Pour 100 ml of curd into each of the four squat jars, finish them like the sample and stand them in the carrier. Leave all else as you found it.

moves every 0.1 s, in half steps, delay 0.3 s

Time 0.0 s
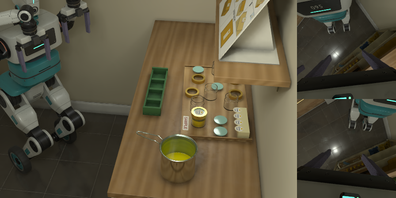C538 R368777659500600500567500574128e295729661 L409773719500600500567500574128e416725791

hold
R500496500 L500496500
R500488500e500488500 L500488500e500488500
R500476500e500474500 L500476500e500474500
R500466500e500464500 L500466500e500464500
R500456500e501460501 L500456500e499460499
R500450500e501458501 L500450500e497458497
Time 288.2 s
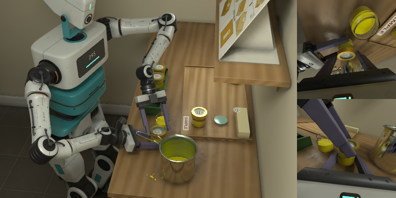C538 R514826581590534527529500404065e405773513 L511814579522578441593501536084e523737684

L500502500521500507500
L500504500528500511500
L499504501533500512500
L499504504536500512500
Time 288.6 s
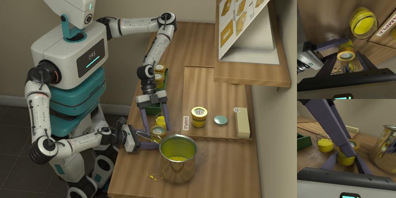C538 R514826581590534527529500404065e405773513 L511814579519584449593501536084e522734681

L499502504534500514500
L499500501533500512500
L497502503533500512500
L497502503533500512500
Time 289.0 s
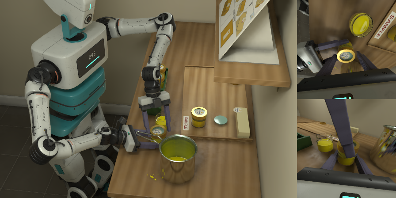C538 R514826581590534527529500404065e405773513 L511815579509596475593501536084e519731669

L497500503527500509500e476504447
L499500501519500507500
L501500501511500503500
hold
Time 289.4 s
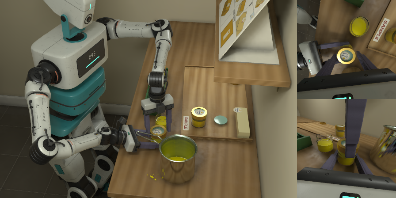C538 R514826581590534527529500404065e405773513 L510815580501600495593500536084e514732657

hold
L500500500499498499477
hold
L500500500500500500500
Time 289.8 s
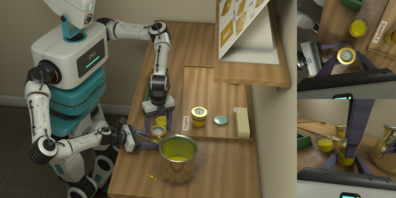C538 R514826581590534527529500404065e405773513 L510815580500600500593500536084e513733654

hold
L500500500
hold
hold
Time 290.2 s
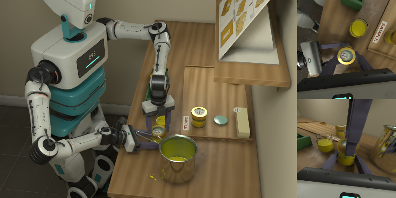C538 R514826581590534527529500404065e405773513 L510815580500600500593500537070e513733654

hold
L500500500500542500500
L500500500500584500500e503508503
L500500500500596500500
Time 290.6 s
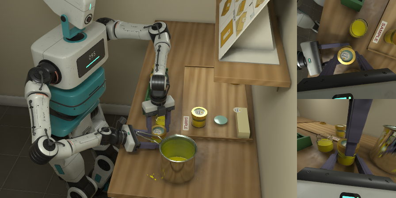C538 R514826581590534527529500404065e405773513 L510815580500600500593500537070e513733654

L500500500500598500500
L500500500500598500500e503508503
L500500500500598500500
L500500500500598500500
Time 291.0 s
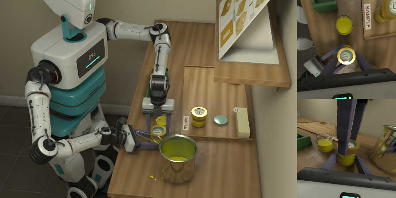C538 R514826581590534527529500404065e405773513 L510815580500600500592500461070e514736654

L501500501500598500500e501506499
L501500501500598500500
L500500500500598500500
L500500500500598500500e500506494
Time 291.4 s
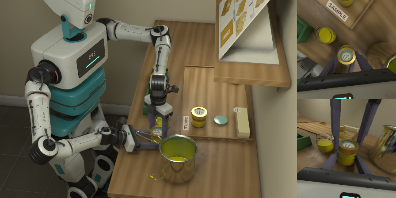C538 R514826581590534527528500404065e405773513 L510815580500600500549500413070e514737655

L500500500500598500500
L500500500500600500500
L500500500500600500500e500504497
L501500499500598500500
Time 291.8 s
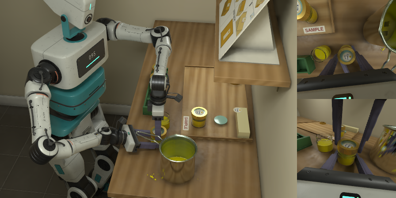C538 R514826581590534527528500404065e405773513 L510815580500600500477500403070e515739655

L501500499500598500500
L501500499500598500500e500504500
L500500500500590500514
L500500500500556500500
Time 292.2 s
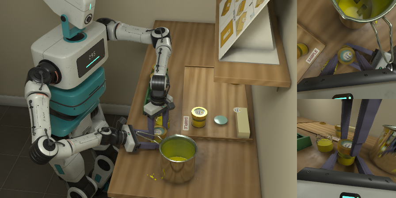C538 R514826581590534527528500404065e405773513 L510815580500600500416500445070e515741655

L500500500500520500500
hold
hold
hold
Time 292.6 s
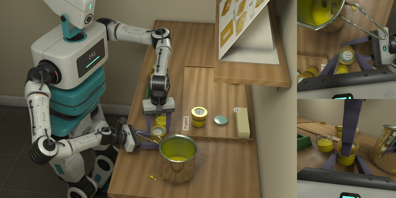C538 R514826581590534527528500404065e405773513 L510815580500600500401500486070e515741655

L500500500500492500500
L500500500500458500500
L500500500500420500500e499494496
L500500500500402500500
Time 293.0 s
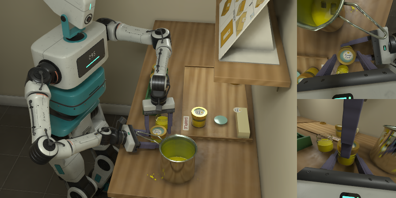C538 R514826581590534527529500404065e405773513 L510815580500600500402500479084e515741655

L500500500500398500500e499492499
L500500500500398500500
L500500500500400500500
L500500500500400500500e499492499
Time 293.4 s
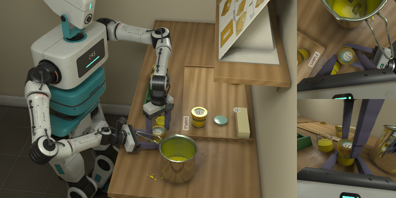C538 R514826581590534527529500404065e405773513 L511815580500600500434500425084e515740655

L500500500500400500500
L499498499500400500500e497488497
L499500501500400500500
L500500500500398500500
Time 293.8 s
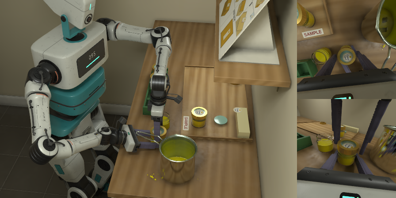C538 R514826581590534527529500404065e405773513 L511815580500600500505500400084e515739655

L500500500500398500500e497490497
L500500500501400501500
L500500500500400500500e496486496
L500500500500400500500
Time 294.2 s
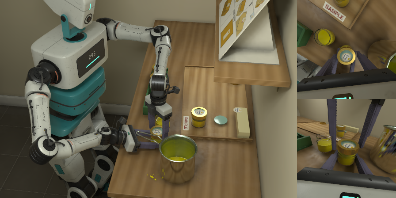C538 R514826581590534527529500404065e405773513 L510815580500600500573500432084e514737654

L500500500500400500500
L500500500500398500500e497490500
L500500500500398500500
L500500500500400500500e496488499
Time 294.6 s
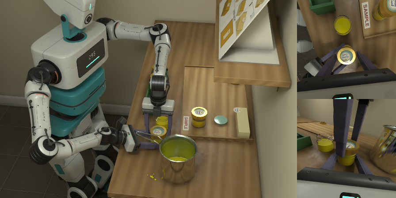C538 R514826581590534527529500404065e405773513 L510815580500600500600500502084e513735654

L500500500500400500500
L500498500500400500500e496486499
L500500500500400500500
L500500500499398501500e496486499
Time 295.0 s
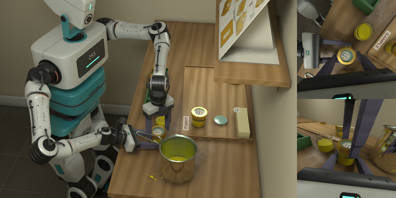C538 R514826581590534527529500404065e405773513 L510815580500600500570500572084e513732653

L500500500499398501500
L500500500500400500500
L500500500500400500500e493484496
L500500500500400500500
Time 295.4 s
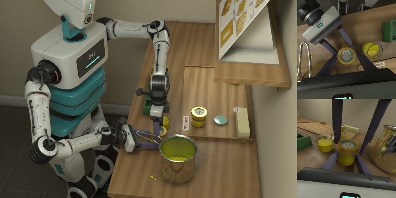C538 R514826581590534527529500404065e405773513 L511815580500600500500500600084e512729653

L500500500500400500500e491482494
L500500500500398500500
L500498500500406500500
L500500500500442500500
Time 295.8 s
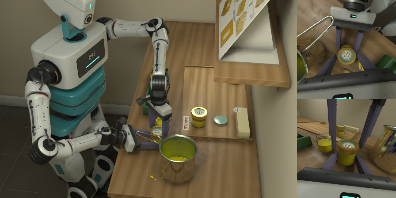C538 R514826581590534527529500404065e405773513 L511815580500600500430500572084e510726652

hold
hold
L500500500500500500477
hold
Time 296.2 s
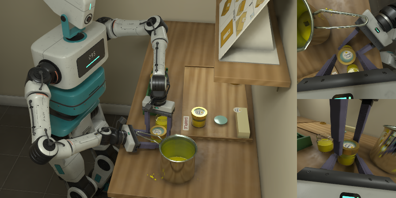C538 R514826581590534527529500404065e405773513 L510815580500600500406500534084e509724651

hold
hold
hold
hold
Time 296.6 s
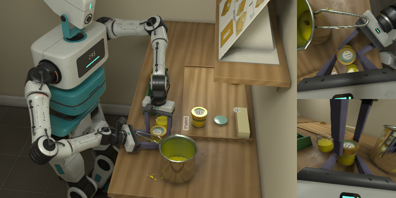C538 R514826581590534527529500404065e405773513 L510815580500600500406500533076e509724651

L500500500500508500500e497494500
L500500500500544500500e501502501
L500502500500584500500
L501502501500602500500e509516506
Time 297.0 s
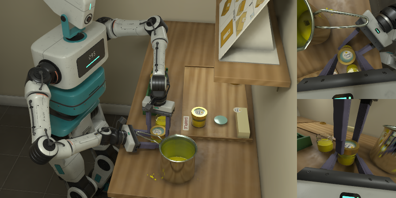C538 R514826581590534527529500404065e405773513 L510815580500600500407500536070e509724651

L501502501500604500500
L501502501500604500500
L501502499500604500500e507516504
L501502499500604500500
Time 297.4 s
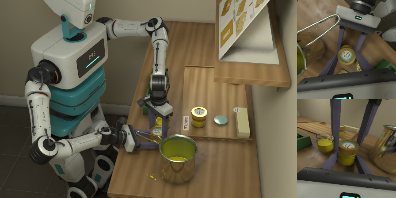C538 R514826581590534527528500404065e405773513 L510815580500600500452500588070e510727652

L501502499500602500500
L500502500500604500500e504512504
L501502499500604500500
L501502499500604500500
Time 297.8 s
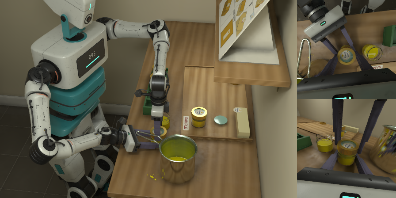C538 R514826581590534527528500404065e405773513 L510815580500600500529500596070e512731653

L501502499500604500500e503510500
L501502499500604500500
L501502499500604500500
L500502500500604500500e503510500
